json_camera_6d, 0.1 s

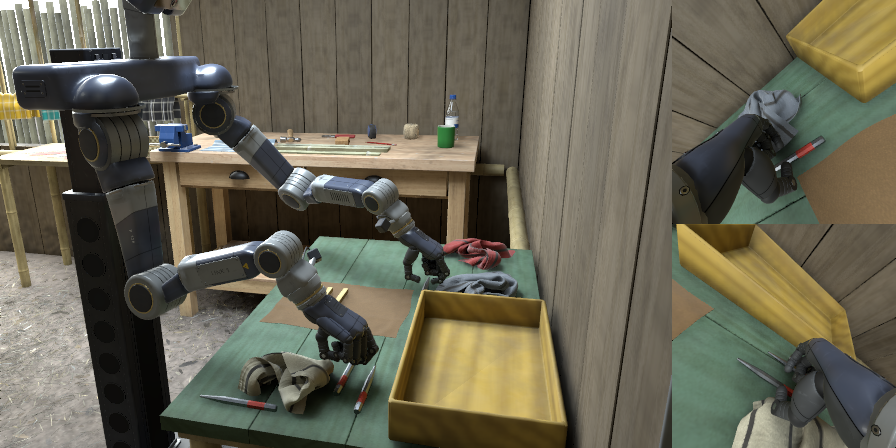R 19 252 1032, 2 95 30, 95 7 -29, 12, tips 17 28 106, 17 66 108, 6 43 74, -10 40 66, -21 39 60. L 214 144 1376, 2 95 30, -96 -7 28, 12, tips 17 -28 107, 17 -66 108, 6 -44 74, -10 -40 66, -21 -39 60. Base. Camera 580, -2 -95 -30
{"right": {"position": [0.019, 0.252, 1.032], "rotation": [0.300, -0.295, 0.907, 0.954, 0.072, -0.292], "gripper": 0.012, "thumb": [0.017, 0.028, 0.106], "index": [0.017, 0.066, 0.108], "middle": [0.006, 0.043, 0.074], "ring": [-0.010, 0.040, 0.066], "little": [-0.021, 0.039, 0.060]}, "left": {"position": [0.214, 0.144, 1.376], "rotation": [-0.286, 0.298, -0.911, -0.958, -0.065, 0.280], "gripper": 0.012, "thumb": [0.017, -0.028, 0.107], "index": [0.017, -0.066, 0.108], "middle": [0.006, -0.044, 0.074], "ring": [-0.010, -0.040, 0.066], "little": [-0.021, -0.039, 0.060]}, "base": [0.000, 0.000, 0.000]}

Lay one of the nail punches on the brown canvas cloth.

{"right": {"position": [0.019, 0.262, 1.035], "rotation": [0.300, -0.295, 0.907, 0.954, 0.073, -0.292], "gripper": 0.012, "thumb": [0.017, 0.028, 0.106], "index": [0.017, 0.067, 0.108], "middle": [0.006, 0.043, 0.074], "ring": [-0.010, 0.040, 0.066], "little": [-0.021, 0.039, 0.060]}, "left": {"position": [0.214, 0.151, 1.378], "rotation": [-0.287, 0.298, -0.911, -0.958, -0.065, 0.280], "gripper": 0.013, "thumb": [0.017, -0.028, 0.107], "index": [0.017, -0.066, 0.108], "middle": [0.006, -0.044, 0.074], "ring": [-0.011, -0.040, 0.066], "little": [-0.021, -0.039, 0.059]}, "base": [0.000, 0.000, 0.000]}
